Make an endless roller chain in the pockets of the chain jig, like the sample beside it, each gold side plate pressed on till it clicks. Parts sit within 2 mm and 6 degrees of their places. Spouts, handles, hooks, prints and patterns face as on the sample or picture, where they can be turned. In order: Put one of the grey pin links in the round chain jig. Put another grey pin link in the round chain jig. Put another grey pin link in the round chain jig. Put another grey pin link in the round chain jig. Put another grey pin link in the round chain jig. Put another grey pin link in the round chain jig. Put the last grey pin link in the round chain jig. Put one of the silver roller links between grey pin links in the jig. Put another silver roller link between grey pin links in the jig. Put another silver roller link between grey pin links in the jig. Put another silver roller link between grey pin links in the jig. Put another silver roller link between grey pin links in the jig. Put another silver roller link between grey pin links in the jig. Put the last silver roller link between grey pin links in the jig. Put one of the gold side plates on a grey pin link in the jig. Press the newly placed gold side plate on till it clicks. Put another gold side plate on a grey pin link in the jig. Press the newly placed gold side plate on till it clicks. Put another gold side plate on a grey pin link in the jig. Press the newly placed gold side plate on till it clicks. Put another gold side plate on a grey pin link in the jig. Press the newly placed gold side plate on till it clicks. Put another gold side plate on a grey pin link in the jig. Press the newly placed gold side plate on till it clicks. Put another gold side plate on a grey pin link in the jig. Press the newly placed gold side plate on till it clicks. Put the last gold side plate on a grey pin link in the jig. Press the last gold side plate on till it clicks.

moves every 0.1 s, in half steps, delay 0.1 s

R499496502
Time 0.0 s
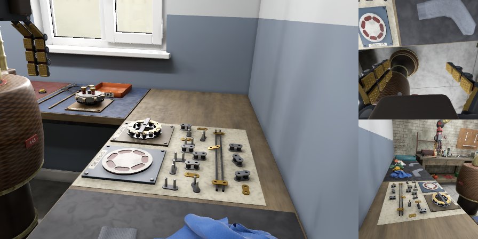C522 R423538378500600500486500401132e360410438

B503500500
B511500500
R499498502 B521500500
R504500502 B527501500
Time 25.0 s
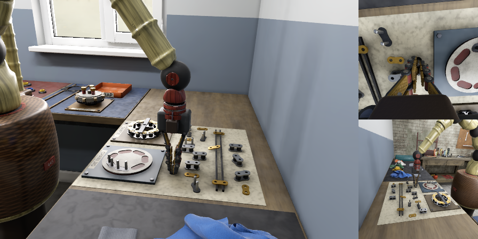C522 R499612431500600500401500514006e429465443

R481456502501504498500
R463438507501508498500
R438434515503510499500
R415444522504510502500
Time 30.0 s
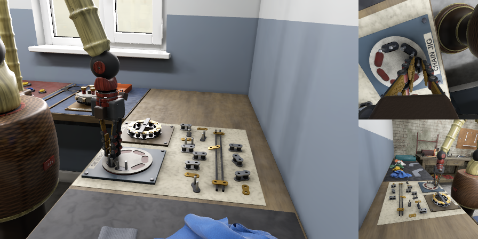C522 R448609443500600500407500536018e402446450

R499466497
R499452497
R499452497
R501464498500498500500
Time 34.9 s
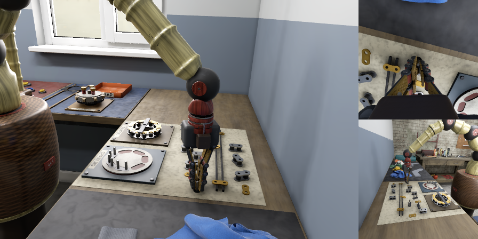C522 R516612409500600500402500482006e437476432

hold
hold
R498488499
R497478501
R494456504500492500500
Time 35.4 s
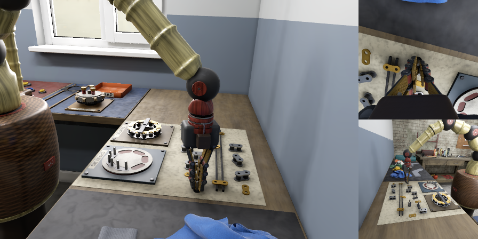C522 R516612409500600500402500482006e437476432

R484440510500482500500
R469432523500462500500
R448442540502446501500
R427464556504436502500
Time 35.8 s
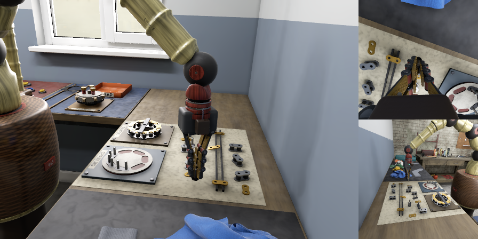C522 R513601411501600500405501469006e432468434

R415484568503432504500
R409496572502432505500
R409496572502432505500
R406498573504432506500
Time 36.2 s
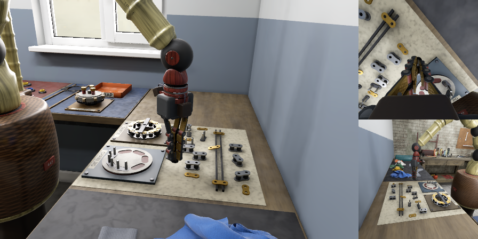C522 R497597424499600501430500429006e422457441

R404498572504432506500
R405504570504434506500
R407510571502434505500
R410524568502432505500
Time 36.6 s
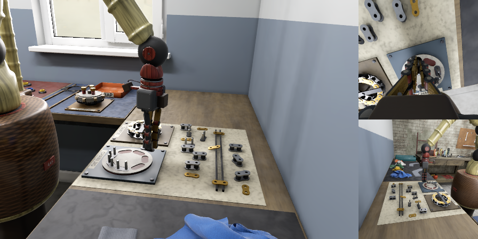C522 R478597439495600501471500404006e413449448

R420532562500434504500
R437536545500442504500
R457530531500452504500
R478520514501470503500
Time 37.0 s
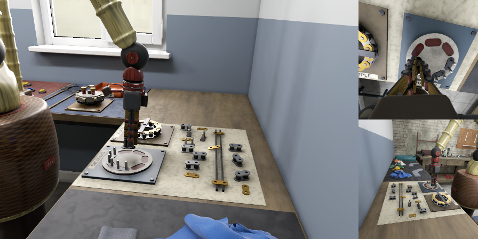C522 R462604452492600498517499401006e409448455

R491510505502486501500
hold
hold
hold
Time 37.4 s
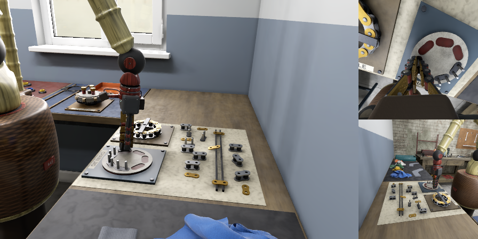C522 R459607454491600497531500405006e410449456

hold
hold
R497496496
hold
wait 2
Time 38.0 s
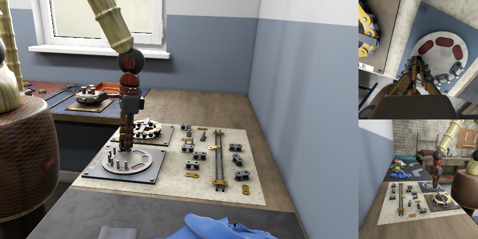C522 R459607454491600497531500405006e410449456

R499502497
R499506497
R499506497
hold
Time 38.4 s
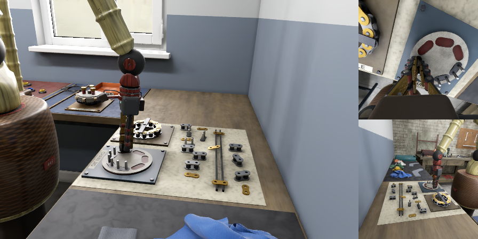C522 R459608454491600497531500405006e411450456

R501498498
R503498499
R500498500501500494500
R498498499503500488500
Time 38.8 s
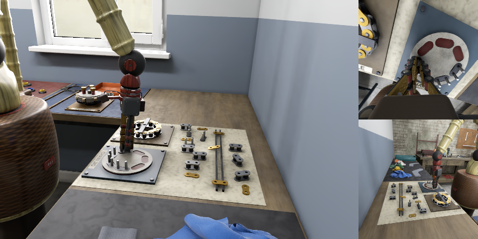C522 R459609454491600497531500405006e411450456

R497500496504500486500
R497498496504500491500
R497498496503502495500
hold
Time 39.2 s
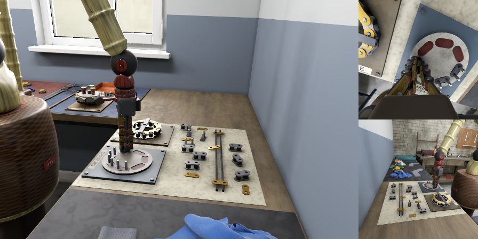C522 R459609454499600500531500405006e408449455

hold
R499498497498500499512
hold
hold
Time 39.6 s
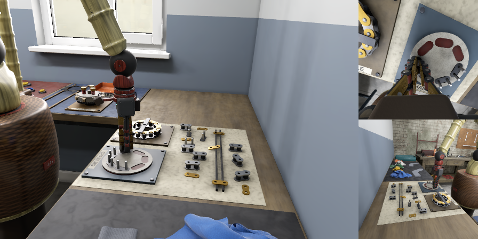C522 R459609454500600500530500405006e408448455

hold
hold
hold
hold
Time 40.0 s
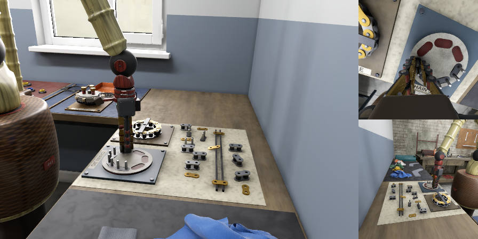C522 R459609453500600500530500405017e408449455

hold
hold
hold
R498490499
R498482499
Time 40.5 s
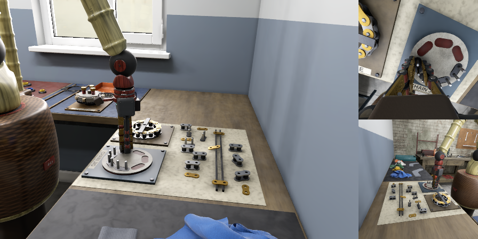C522 R459609454500600500530500405018e408448455

R498464499
R502450501
R517450506
R535462514502502501500
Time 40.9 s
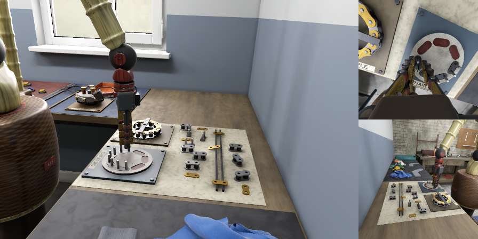C522 R459603454500600499530500405018e403445456

R565480526502506501500
R591492536
R607498544500506500500
R613498547501506498500
